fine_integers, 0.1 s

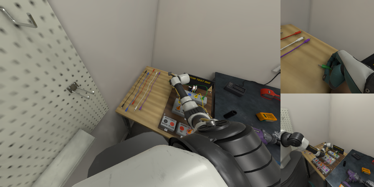R 529 -540 -5, 22 16 -96, 73 -68 5, 0, tips 18 35 105, 19 56 107, 7 43 72, -10 40 64, -21 39 58. Base. Head -22 53. Camera 62 -33 666, 55 -22 -81, -37 -93 0
52942,-53965,-500,-27980,-12249,-4170,0,1788,3500,10468,1921,5624,10670,669,4317,7235,-1019,4010,6399,-2136,3893,5795,0,0,0,-3817,9314

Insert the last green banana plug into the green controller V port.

52953,-53952,-474,-27990,-12253,-4174,0,1837,4043,10273,1960,5027,10423,668,4315,6947,-1019,4008,6111,-2029,3945,5503,-2,0,0,-3815,9309
